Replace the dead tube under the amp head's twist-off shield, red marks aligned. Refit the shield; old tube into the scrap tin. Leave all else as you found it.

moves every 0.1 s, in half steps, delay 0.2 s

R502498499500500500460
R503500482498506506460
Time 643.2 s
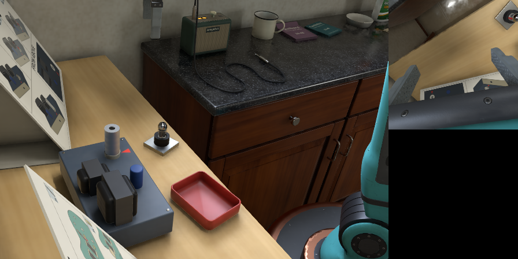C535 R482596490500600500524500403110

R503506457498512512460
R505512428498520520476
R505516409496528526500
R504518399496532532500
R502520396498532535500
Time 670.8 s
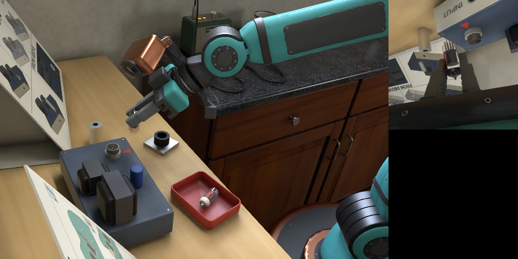C535 R476621428426567495507500400020

R477484472499540502500
R476482470499542502500
R474484469501544502500
R480498475501536502500
R486518483501526502500
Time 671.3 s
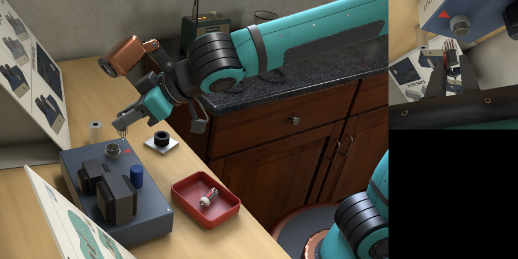C535 R472619423427567513483500402020

R494522492
R499514498500506500500
hold
hold
hold
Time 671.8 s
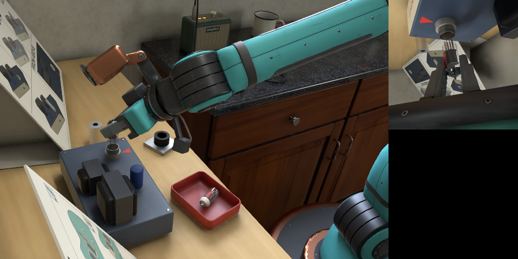C535 R468621418431566529462500408020

hold
hold
R501498502
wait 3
R502508501498500499500
R502518499
R502522499
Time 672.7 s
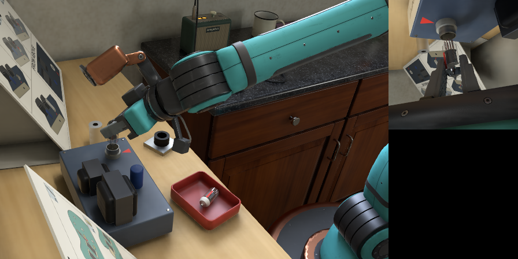C535 R468621419431566529462500408020

R502518499
R500510500
R500504500
R502500501
R504498501
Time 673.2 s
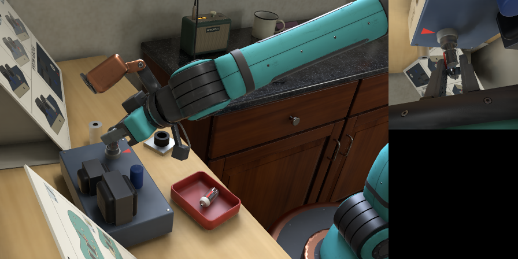C535 R468626418431567528462500408020

R503498503
R501500502
R502500501
R502502499501500498500
hold
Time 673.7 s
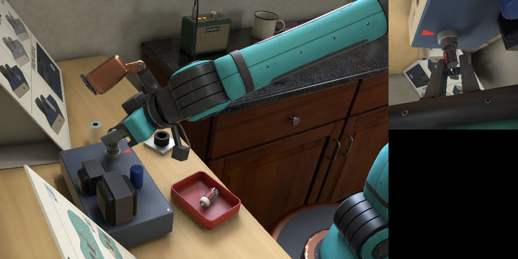C535 R468626419431567528462499408020

hold
hold
R502504501
R502510501
R502514501
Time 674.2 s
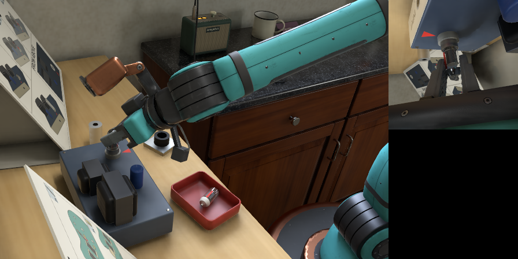C535 R468627418432567528462500408020

R502514501
R502516501
R502514501
R502504501
R502498501
R502496499
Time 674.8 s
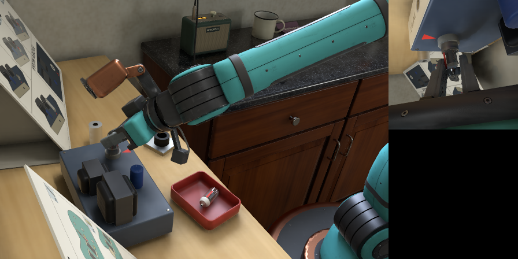C535 R468628418431567528462500408020

hold
R502494499
hold
hold
R502494499500500500520
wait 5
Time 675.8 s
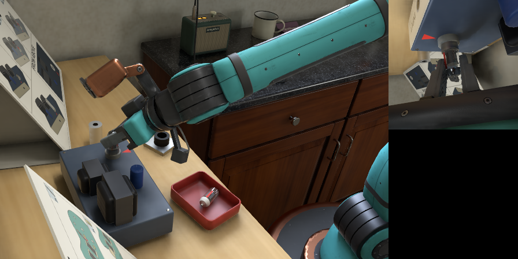C535 R468628419431567528462499408020

hold
hold
R518474495
R534452492502498501510
R546442501502488501500
R544450522502476501500
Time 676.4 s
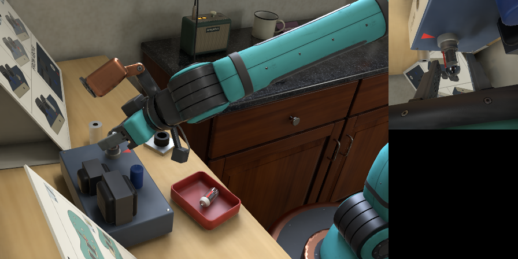C535 R469627418432567528462500408040

R533472543499466502500
R523486555499460502500
R515498555499460502500
R508500550499464502500
R506504544501468502500
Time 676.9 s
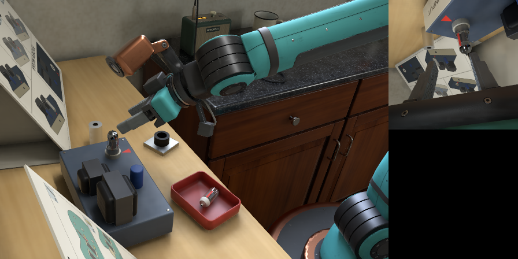C535 R477618423427567516479500402050

R500506540501470504500
R498510535501470502500
R494514534499470502500
R490518533499470502500
R486522533499468504500
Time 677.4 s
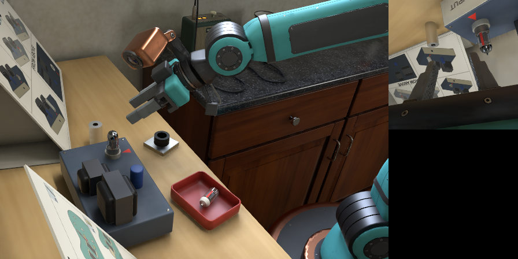C535 R477619432424566498502500400050

R481526534499466504500
R475534534499462504500
R471538535499458504500
R467540538499454504500
R467540538499454504500
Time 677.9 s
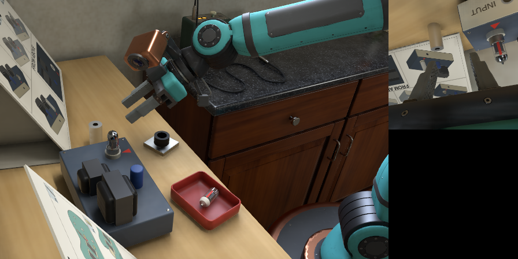C535 R474625440427564477529500404050

R469540539499456504500
R473538534499460502500
R479530529499466502500
R485522521499476502500
hold
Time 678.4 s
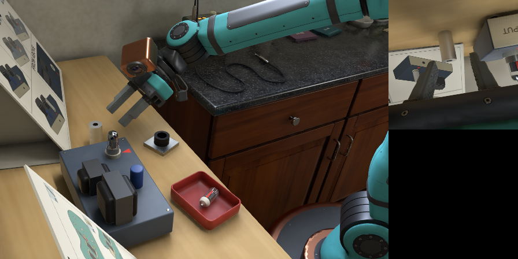C535 R466635449437562453559500420050

hold
hold
hold
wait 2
R501498496
hold
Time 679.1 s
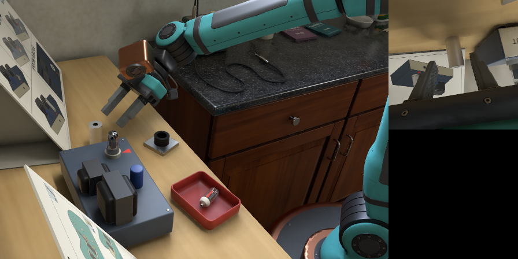C535 R464638452442561447568500426050

hold
hold
R490504486501498498494
R477512474499498498500
R465518464
R463518464
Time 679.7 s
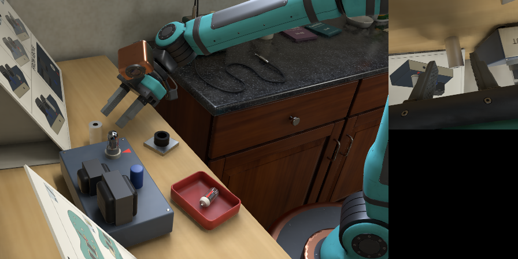C535 R464638451442562447568500426050

R467514465
R473512471
R483506480
hold
hold
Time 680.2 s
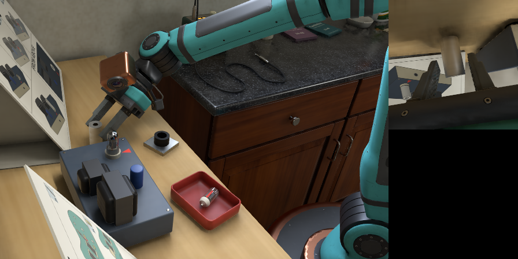C535 R456642444443562446568499427044

R502498499500500500494
hold
R502498499500500500494
hold
R502498499500500500494
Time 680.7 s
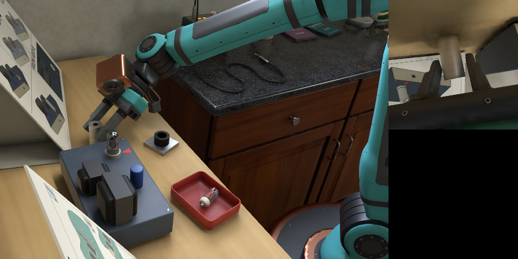C535 R455643442443562446568499427038

hold
R502498499500498500494
hold
hold
hold
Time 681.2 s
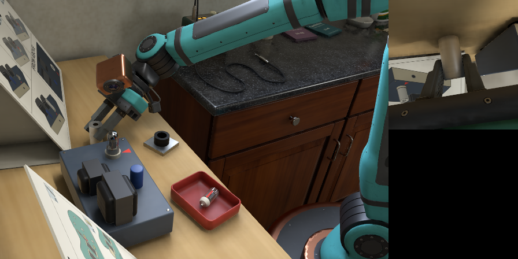C535 R455643442443562446568499427028

R503468497501500502500
R505438491
R513406479501494502500
R519394464502488501500
R525390453500484500500
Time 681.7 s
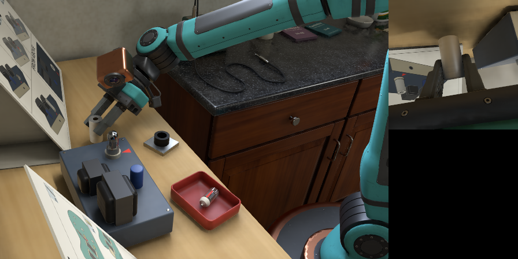C535 R455637441443562446569500427028

R529390446500482500500
R533396439500482500500
R538406432499480502500
R544434417499480502500
R548466410498482499500
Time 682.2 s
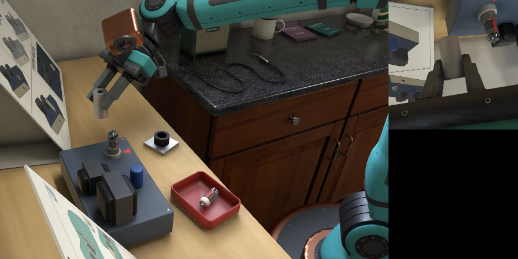C535 R461614431450562440577501436028

R542500425498486499500
R527522452
R513524479
R506512494500498500500
hold
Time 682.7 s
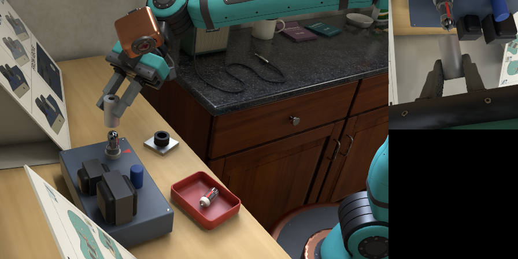C535 R469610416456562434583500445028

R502498499
hold
R501502498
R502518499
R502538499
R502550501
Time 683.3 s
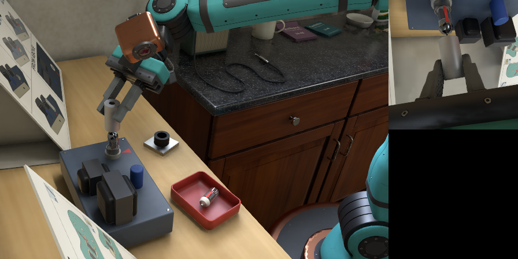C535 R469612415457562434584500445028

R502552501500498500500
R502544501
R502530499
R502516499500500500500
hold
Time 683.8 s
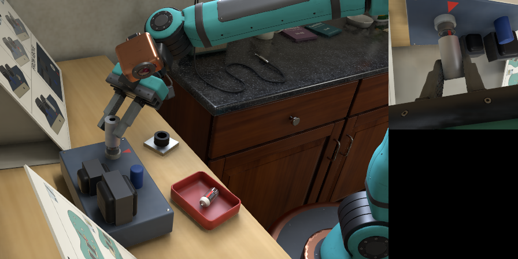C535 R469621415457562434584500446028

hold
hold
R502504501
R502510501500502500500
R500510500500516500500
R500504500500530500500
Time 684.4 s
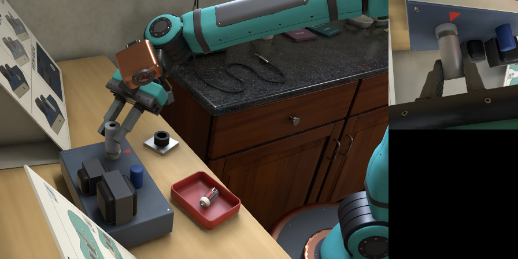C535 R469624415457562434584500446028

R498502501500542500500
R499502502500546500500
R499502502500546500500
R499502502501546498500
R499500502499544498500
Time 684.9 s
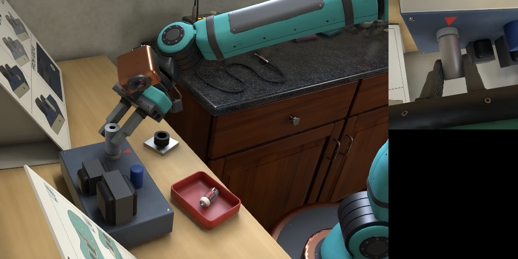C535 R468625416443561445570501429028

R499502502499544498500
R501502502501546498500
R501502502501546498500
R501502502498540499500
R502502501498532499500
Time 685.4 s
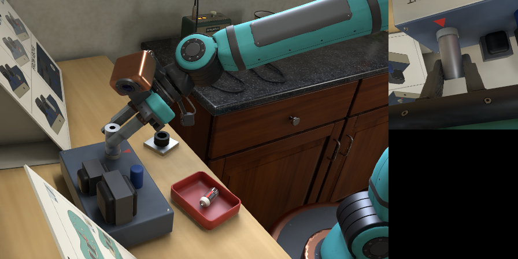C535 R468625416429561465545500411028

R502502501498528499500
R502502501498526499500
R502502501498524499500
R502502499498524499500
R502502499498524499500
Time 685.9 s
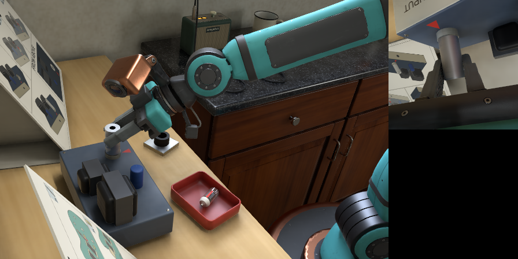C535 R468625417422561488516500401028

R502502501498528499500
R502502501498530499500
R502502501498532499500
R504502501498536499500
R504500501498540499500
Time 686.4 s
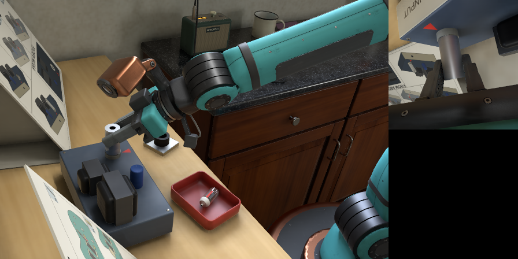C535 R468626418421561504495500400028

R503500503498544499500
R503500503498546499500
R504500501500546500500
R504500501499546502500
R504500501499546502500
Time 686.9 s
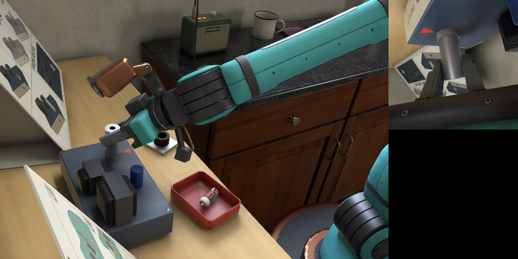C535 R468626419426562527466500406028

R504500501499544502500
R502498501499530502500
R502494499
hold
hold
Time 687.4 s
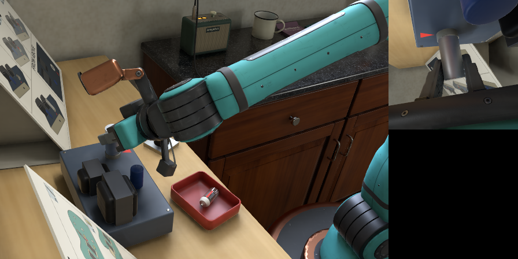C535 R468626419438561549438500421028

R502494499500502500522
hold
hold
hold
R502498501500502500510
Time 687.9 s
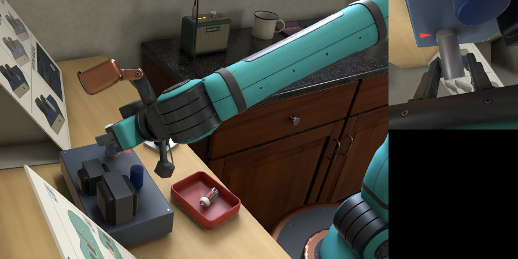C535 R468626419439561550437500422041

R511486493
R527466479
R549444477
R567430485500500500520
R578426505
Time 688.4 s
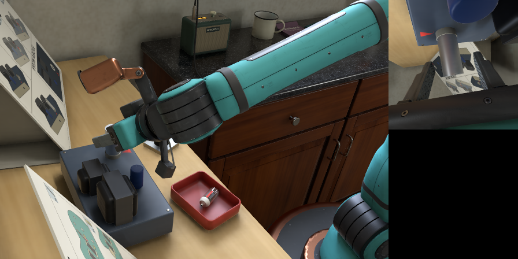C535 R470623418439561551436500423060

R582426525
R575436534
R561450533
R539468522
hold
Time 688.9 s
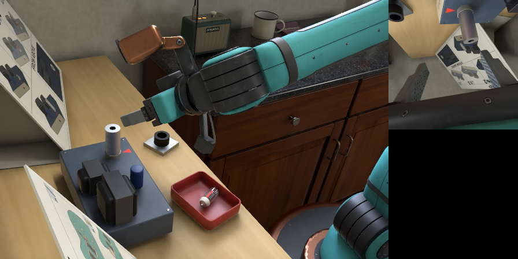C535 R486608419439561551436500423080

R507494504
hold
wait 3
R504498501
R503498503
hold
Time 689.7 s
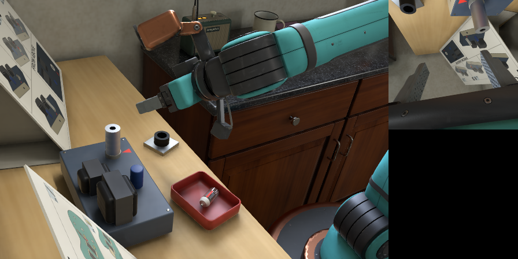C535 R491604422439561551436500423080

hold
hold
hold
hold
hold
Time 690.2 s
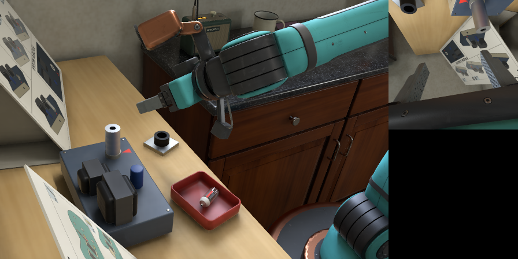C535 R491604422439561551436500423080

hold
hold
hold
hold
hold
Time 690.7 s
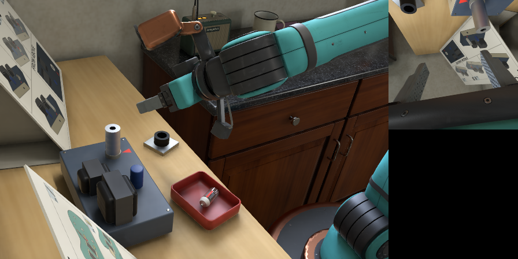C535 R491604422439561551436500423080

done
